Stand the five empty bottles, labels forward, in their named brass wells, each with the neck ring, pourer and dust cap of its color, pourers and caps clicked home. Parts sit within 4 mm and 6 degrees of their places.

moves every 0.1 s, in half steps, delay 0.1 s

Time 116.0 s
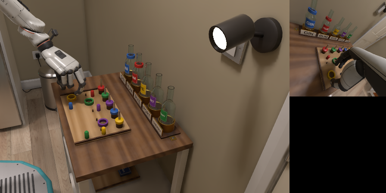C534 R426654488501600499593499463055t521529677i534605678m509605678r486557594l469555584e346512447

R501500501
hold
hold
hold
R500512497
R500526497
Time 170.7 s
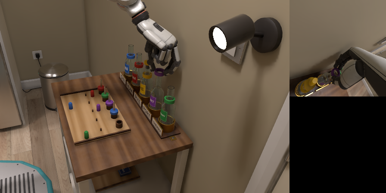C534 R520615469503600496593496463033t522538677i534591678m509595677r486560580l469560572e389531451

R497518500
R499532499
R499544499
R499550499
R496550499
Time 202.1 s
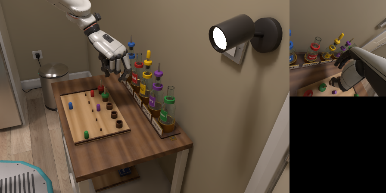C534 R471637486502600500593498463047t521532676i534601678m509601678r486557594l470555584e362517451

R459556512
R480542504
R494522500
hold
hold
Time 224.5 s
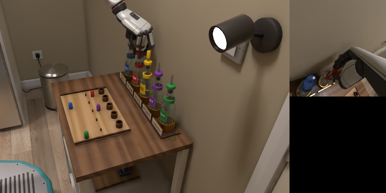C534 R500618515505600503593496464022t520543676i537585678m511586676r486561579l469559572e381530465

R499500499
R499490499
R497480500
R497476497500500500500
hold
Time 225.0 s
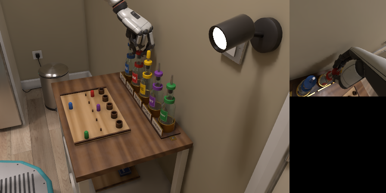C534 R500616515504600502593497463022t520542676i537585678m511586677r486561579l469559572e380530465

R499494499
hold
hold
R497500497500502500500
R499504499500506500500
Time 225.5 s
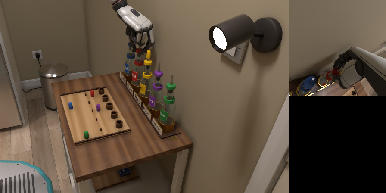C534 R500615515504600502593497463022t520542676i537585678m511586677r486561579l469559572e380530465

R499508499500506500500
R499508499500506500500
R497506497500506500500
R499504499500504500500
R499500499501502501500
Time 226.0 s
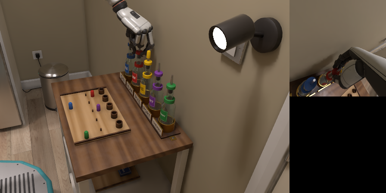C534 R500618514504600502591497458022t520542676i537585678m511586677r486561579l469559572e381531466

hold
hold
hold
R499500499t504530490i495486495m498486494
Rt499500500i500499500m500499500
Rt500499500i500501500m500501500
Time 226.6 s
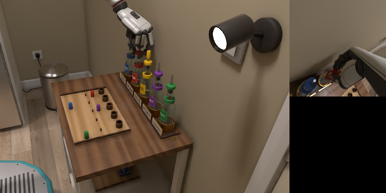C534 R500618515504600502591498458024t520541677i536586678m511586677r486561579l469559572e382531466

Rt500499500i501502500m500502500
Rt500500499i500502500m500502500
Rt500499499i500502500m500503500
Rt501494500i499509500m500509501r500497504l501498504
Rt502491500i498512500m499514501r500496505
Rt501494501i498510500m499509501r500498509l501497508
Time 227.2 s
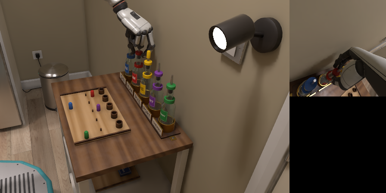C534 R500618515503600502591498458041t521534676i536596678m511597678r486558583l469557575e382531466

Rt501498500m499503500r500499506l500499505
Rt500501500i499501500l500499503
Rm499500500r500500503l501500502
R500486497r500500503l501500502
R500466497r500500503l501500502
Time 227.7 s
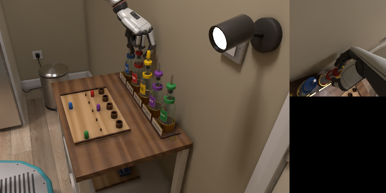C534 R500617515503600502590498457047t521532676i534600678m509601678r486558591l470556582e382531466

R491450489500502500500r500500503l500500503
R475448474500506500500
R460474458500510500500
R448518444499514501500
R444554437497514503500l501500500
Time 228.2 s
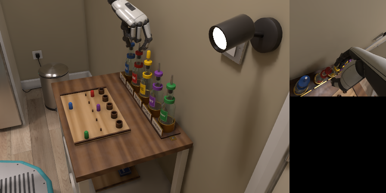C534 R492610506504600502587498451047t521532676i534600678m509601678r486558594l469556584e374525461

R444562437497514503500
R444560437499516501500
R442560436499516501500
R444560437497514503500
R442560439497514503500
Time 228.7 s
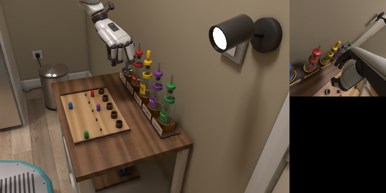C534 R477628490503600501580498440047t521532676i534600678m509601678r486558594l470556584e367519455

R442560439497514503500
R441558437497516503500
R445556439497516500500
R447556443497514500500
R457552455499510501500
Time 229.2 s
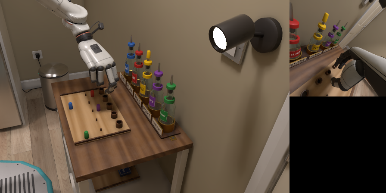C534 R462645473502600499571498429047t521532676i534600678m509601678r486558594l470556584e364517452

R476544475499506501500
R491530489
R497512497
hold
hold
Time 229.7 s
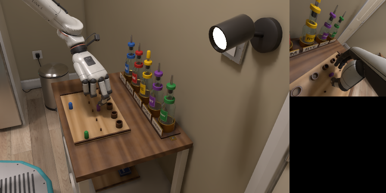C534 R459652470501600499569498427047t521532676i534600678m509601678r486558594l470556584e366518453

hold
R500514497t500505500i500495500m500495500
R500528497t500509500
R497534497t500504500i500495500m500495500
R497532497t500503500i500495500m500495500
R499528499t500499500i500499500m500499500
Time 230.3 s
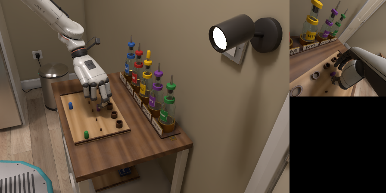C534 R459658470501600499569498427035t521539676i534595678m509595678r486558594l470556584e370520455

R499524499t501512497i499494498m500495498r500500498l500500499
R499512499t500501500i500498500m500498500r500499500l500499500
Rt500504499i499497499m500497499
R499498499t501515496i499492498m500492497r500500497l500500498
Rt500500501i500499500m500499500r499500500l500501500
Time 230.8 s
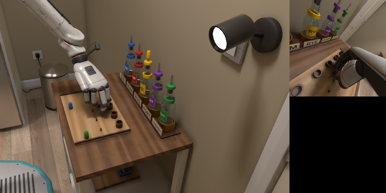C534 R459662470501600499569498427024t522544675i533589677m509590677r486557593l470555584e372522456

Rt501508498i500496499m500496499r500501498l501501498
Rt499489503i501506502m500505503r500500502l501500502
R500498497m500504502
R503498494
R503498494
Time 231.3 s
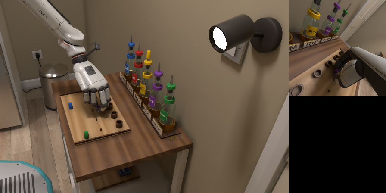C534 R459662469501600499569498427026t521543676i534591678m509591678r486557593l470555585e372522456

hold
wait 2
Rt500505500i500495500m500495500
hold
Rt500505500i500494500m500494500
Rt500504500i500494500m500494500
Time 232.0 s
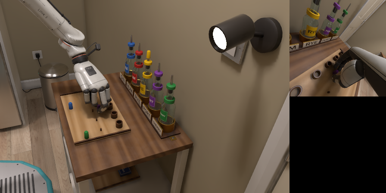C534 R459662469501600499569498427020t521546677i534587678m509587678r486557594l470555585e372522456

Rt500504500i500494500m500494500
Rt500504500i500494500m500494500
Rt500504500i500494500m500494500
Rt500504500i500494500m500494500
Rt500502499i499498499m500498499
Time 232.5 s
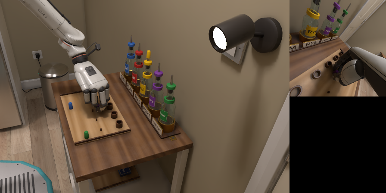C534 R459662469501600499569498427007t521550677i534578679m509578679r486557594l470555585e372522456

Rt501509497i498497498m500497497r500500498l500500498
Rt501516495i498494497m499494496r500500496l500500496
Rt502520494i498491497m499491496r500500496l501500496
R499486499t502518494r500500496l501501496
R500468500t502518494i498490496r500500496l501501496
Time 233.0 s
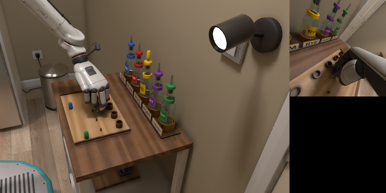C534 R459662469501600499569498427004t522552676i534578678m509578678r486557590l470556581e371521456

R511446500500498500500r500500496
R531430499500494500500m500491495r500501496l500501497
R548424498500490500500t501515495i498492497m500492496r499501496l500501497
R561426499501488501500t501512496i498493498m500493497r499501496l500501497
R571426500501486501500t501513496l500501497
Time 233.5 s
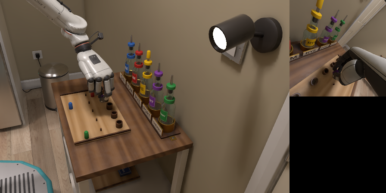C534 R467645469501600499573498431004t522552676i534577678m509578678r486558583l470558575e366518451

R571428500500484500500r500502498
R568430500500486497500t501514495i498492497m499492496r500502498l500501498
R571428500501486499500t501515495
R569428499501486499500t501516495i498491497r499502499
R569428499501484499500t501517495m499491496
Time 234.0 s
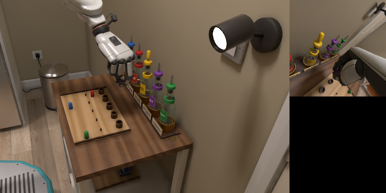C534 R487626469500600499581499442004t521552676i534577678m509577678r486559580l469559572e370519449

R569428499500484497500t502518494i498491496
R569428499500486497500
R569428499501486499500m500491496
R569428499501484499500t501512496i498494498m500494497r500501499
R568432497500486497500t501513496i498493498m500493497
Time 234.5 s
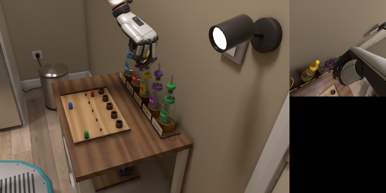C534 R506606469500600499589499454004t521552676i534577678m508577678r485561580l469559572e379524448

R568436500500486497500t501515495i498492497m500492496
R555460499501488499500t501517495i498491497m500491496
R528502499t502518494
R508520500i498491497
R500512500
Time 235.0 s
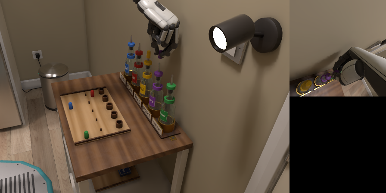C534 R520598469500600499593500463004t521552676i534577678m509578678r486561579l469559572e387530449

R499500499
R499498499500498497500
hold
hold
hold
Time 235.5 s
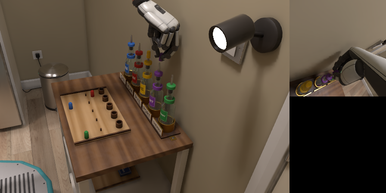C534 R520599469502600499593498464004t522552676i534577678m509578678r486561579l469559572e387529449

hold
hold
R496498499
hold
R497498500
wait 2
R496502499
R494506497498500496500
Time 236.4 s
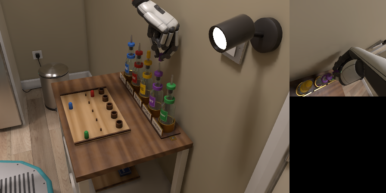C534 R520599469502600499593498464004t522552676i534577678m509578678r486561579l469559572e386529449

R494508497
R493508499498500496500
R496512499
R496516499
R497524497
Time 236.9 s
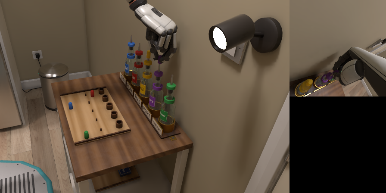C534 R519602469505600498593495464004t522552676i534577678m509578678r486561579l469559572e385528449

R499528499
R499528499
R497526500
R496528499
R496536499
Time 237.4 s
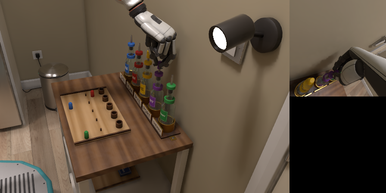C534 R519607469506600498593494464003t522552676i534577678m509577678r486561579l469559572e385528449

R496534499
R497522500
R497510500
R497498500
R497488500
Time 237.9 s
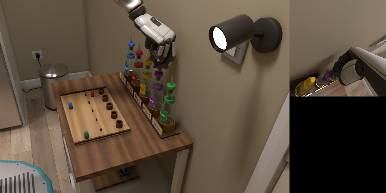C534 R519609469505600498593494464003t522552676i534577678m509577677r486561579l469559572e385528449

R499482499
R499474499
R497474497
R497484500
R497492500
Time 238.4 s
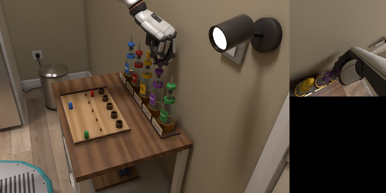C534 R519605469505600498593495464003t522552676i534577678m509577678r486561579l469559572e385528449

hold
hold
R499496499
R499498499
R499504499500498500500
R499512499500496500500
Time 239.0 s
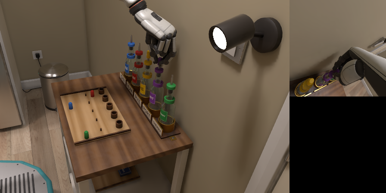C534 R519605469505600498593495464003t522552676i534577678m509577678r486561579l469559572e385528449

R497516497500496500500
R497514497500496500500
R499506499
hold
hold
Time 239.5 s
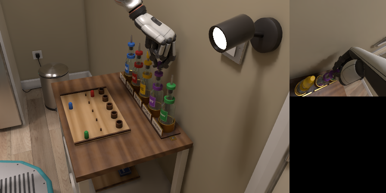C534 R519609469505600498594495467004t522552676i534577679m509577678r486561579l469559572e385528449

R497500500t501513496i498493498m499493497
Rt500505499i499498499m500498499
Rt500499500i500501500m500501500
Rt500499500m500502500
Rt500499500i500502500m500502500
Rt500498500i500502500m500503500
Rt500495500i500507500m500508500r500499502l500499502
Rt500489500i500512500m500514500
Rt500492500i499510500m500510501r500497508l500499506
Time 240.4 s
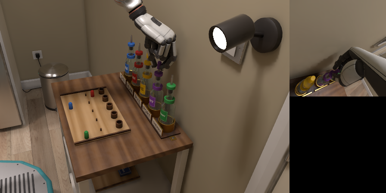C534 R519609469505600498594495467021t522544677i534586678m509587678r486560581l468558573e385528449

Rt500497500m500505501r500498505l502496506
Rr500496506l501498508
Rr500497505l501499506
R499494499
R499476499r500500503l501500502
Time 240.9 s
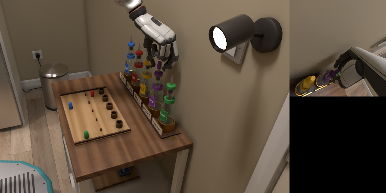C534 R519609469504600498594495467029t522541677i533592678m509592679r486555591l469556583e385528449

R496454499r500501502
R482434499r500501502
R462432500500502500500r500501502
R436468501500504500500
R417516502501506501500r500501501
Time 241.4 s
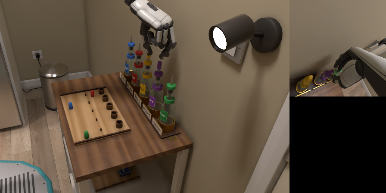C534 R511596469505600498594494465029t522541677i534592678m509592679r486556593l470555584e377522447

R408546502500506503500
R409552501500506503500
R411556502500506503500
R412556501500506503500
R412554501500506503500
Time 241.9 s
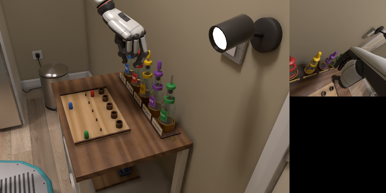C534 R487610470505600498592495460029t522541677i534592678m509592679r486557594l470555584e360515444

R412554501500506503500
R412554501500506503500
R412554501500506503500
R412554501500506503500
R412554501499506504500
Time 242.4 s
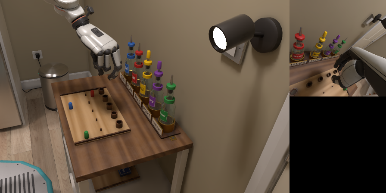C534 R463625470504600499589496455029t522541677i533592678m509592679r486557594l470555584e348512441

R415554501499506504500
R415554501502506504500
R412556501502506504500
R415552501500504503500
R418552501500504503500
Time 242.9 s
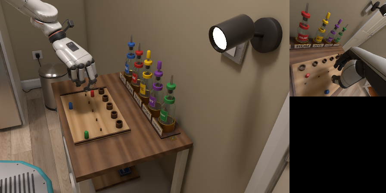C534 R440640471503600499587497450029t522541677i534592678m509592679r486557594l470555584e341511439

R426550500500506503500
R452548499
R479538499
R493522499
hold
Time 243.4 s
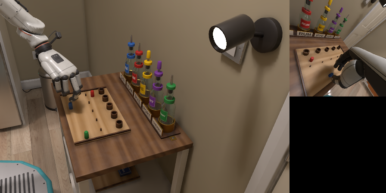C534 R428652471502600499585498448029t522541677i533592678m509592679r486557594l470555584e343511441

hold
hold
hold
hold
R503500500
hold
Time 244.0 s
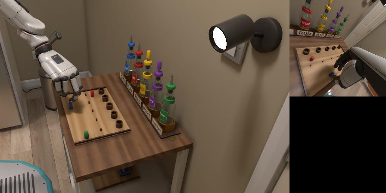C534 R428652471501600499585498448029t522541677i533592678m509592679r486557594l470555584e343511442

hold
hold
R500514497
R498528496
R498536496
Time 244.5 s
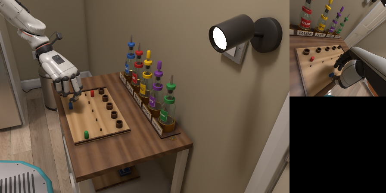C534 R429654471501600499585498448029t522541677i533592678m509592679r486557594l470555584e346512444

R500534497
R499530499
R499524499
R499514499
hold
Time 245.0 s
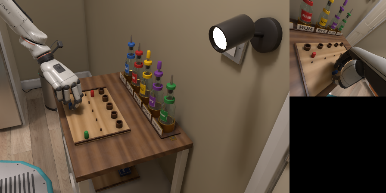C534 R428662471501600499585498448029t522541677i533592678m509592679r486557594l470555584e352513448

hold
Rt500503500i500496500m500496500
Rt500506500i500493500m500494500
Rm500494500
Rt500505500i500493499m500493499
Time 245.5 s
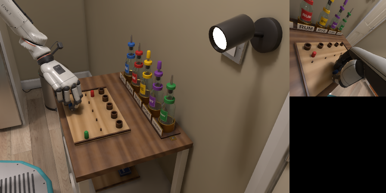C534 R428662471501600499585498448018t522546677i534586679m509586679r486557594l470555584e352513448

Rt500505500i500493500m500494500
Rt500505500i500494500m500494500
Rt499505500i500494500m500494500
Rt500500499i500499499m500494499
Rt500504499i499497499m500498499
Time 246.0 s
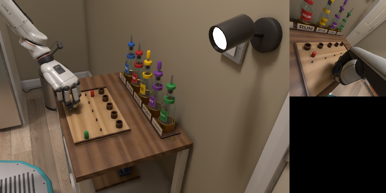C534 R428662471501600499585498448007t521550677i534579679m509578679r486557594l470555584e352513448

Rt501512496i499494498m500496497r500500497l500500498
R501496499t502517495i499492498m500496497r500500496l501500496
R501478499m499495497r500500496l501501496
R503458503t502514496m499494497r500500496l501501496
R518440519t502513496r500500496l501501496
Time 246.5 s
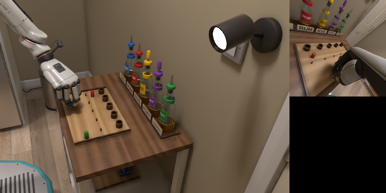C534 R429658471502600499585498448004t521553676i535578679m508578678r486557589l470556580e348512446

R534432537500498500500t502513496i497491497r500501496
R546436550500496503500t502515495i497490496m500493497r500501496l500501497
R555440559501494501500t502517495m500492497r500501496l500501497
R556446563500494500500t502518494i497489496r499501496l500501497
R558444564r499501497l500501497
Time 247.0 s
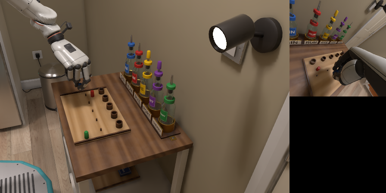C534 R441641485501600499587498451004t521553676i534578678m509577678r486558582l470558574e348512446

R556444563500496500500t503518494r499502498
R556442560501494499500
R556442560501494499500
R555444559503494500500r500502499l500501500
R556444560
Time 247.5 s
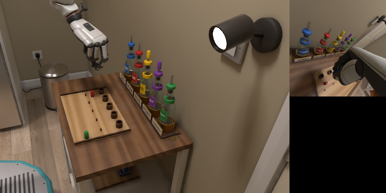C534 R457625502501600499589499455004t521553676i534578679m509577678r486560580l469559572e355515453

R558442561501496499500
R555444561501494499500
R553444560501494499500
R555442559501494499500
R556442560
